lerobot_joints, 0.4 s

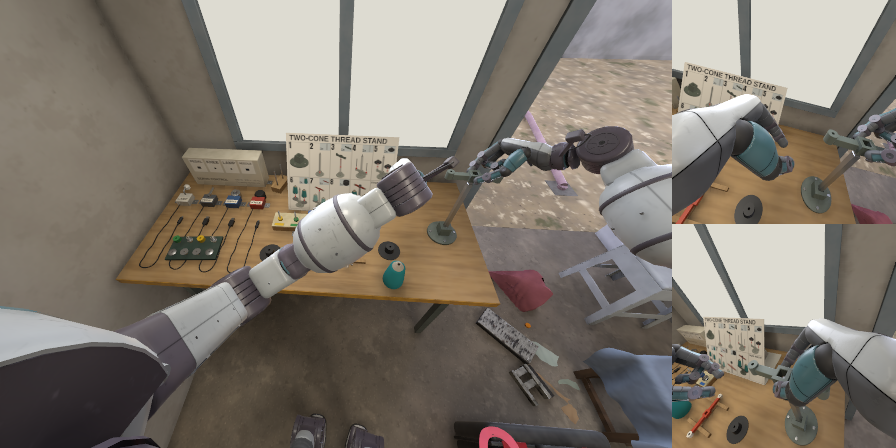R joints 55 52 -40 85 100 -58 10, 747 -279 293, -18 66 -73, 96 26 0, 13, tips 23 35 153, 23 81 155, 9 56 78. L joints 42 12 -47 114 -3 -86 98, 674 -119 273, 36 -56 -75, -84 -55 0, 8, tips 21 -38 153, 24 -78 155, 8 -55 93. Torso joints 557. Base. Camera 118 15 752, 61 13 -78, 20 -98 0
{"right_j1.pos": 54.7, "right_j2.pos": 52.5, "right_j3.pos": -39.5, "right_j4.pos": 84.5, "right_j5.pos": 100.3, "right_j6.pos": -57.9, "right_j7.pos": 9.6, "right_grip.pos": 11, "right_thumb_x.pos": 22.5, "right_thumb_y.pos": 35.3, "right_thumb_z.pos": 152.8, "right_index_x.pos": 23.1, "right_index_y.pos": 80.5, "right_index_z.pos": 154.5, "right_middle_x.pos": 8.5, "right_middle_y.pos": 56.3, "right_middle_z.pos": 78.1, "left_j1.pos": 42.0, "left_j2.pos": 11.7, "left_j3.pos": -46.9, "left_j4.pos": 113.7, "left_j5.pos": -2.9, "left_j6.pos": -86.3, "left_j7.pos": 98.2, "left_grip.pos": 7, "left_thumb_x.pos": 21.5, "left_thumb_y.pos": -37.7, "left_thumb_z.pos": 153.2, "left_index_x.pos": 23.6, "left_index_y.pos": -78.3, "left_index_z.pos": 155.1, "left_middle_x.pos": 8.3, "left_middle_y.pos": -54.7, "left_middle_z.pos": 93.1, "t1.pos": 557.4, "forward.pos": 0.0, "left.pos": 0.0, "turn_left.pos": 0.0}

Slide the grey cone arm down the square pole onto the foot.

{"right_j1.pos": 54.1, "right_j2.pos": 52.2, "right_j3.pos": -39.5, "right_j4.pos": 84.1, "right_j5.pos": 100.3, "right_j6.pos": -57.5, "right_j7.pos": 8.9, "right_grip.pos": 0, "right_thumb_x.pos": 26.2, "right_thumb_y.pos": 55.4, "right_thumb_z.pos": 147.5, "right_index_x.pos": 26.5, "right_index_y.pos": 59.8, "right_index_z.pos": 147.9, "right_middle_x.pos": 8.6, "right_middle_y.pos": 56.3, "right_middle_z.pos": 78.1, "left_j1.pos": 42.0, "left_j2.pos": 11.7, "left_j3.pos": -46.9, "left_j4.pos": 113.7, "left_j5.pos": -2.9, "left_j6.pos": -86.3, "left_j7.pos": 98.2, "left_grip.pos": 7, "left_thumb_x.pos": 21.4, "left_thumb_y.pos": -38.1, "left_thumb_z.pos": 153.4, "left_index_x.pos": 23.5, "left_index_y.pos": -78.7, "left_index_z.pos": 155.2, "left_middle_x.pos": 8.3, "left_middle_y.pos": -54.7, "left_middle_z.pos": 92.3, "t1.pos": 557.5, "forward.pos": 0.0, "left.pos": 0.0, "turn_left.pos": 0.0}
